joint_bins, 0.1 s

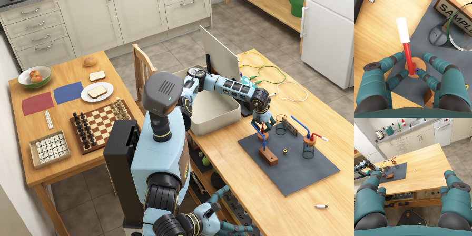R joints -16 57 82 134 -57 90 -74, 307 -320 452, 70 59 -40, 50 -80 -32, 112, tips 19 -66 131, 19 66 131, -19 66 131, -19 -66 131. L joints 23 82 -35 106 -114 80 -4, 427 470 70, 10 20 -97, 89 -46 0, 34, tips 19 25 131, 19 -25 131, -19 -16 130, -19 16 130. Torso joints 751. Base. Camera 353 -1015 1394, -18 75 -64, 98 12 -13

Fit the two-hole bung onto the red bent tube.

128 128 128 128 128 128 128 255 128 128 128 128 128 128 128 128 128 128 128 128 130 126 130 122 138 132 121 76 128 127 128 128 128 128 128 128 128 128 128 128 128 128 128 128
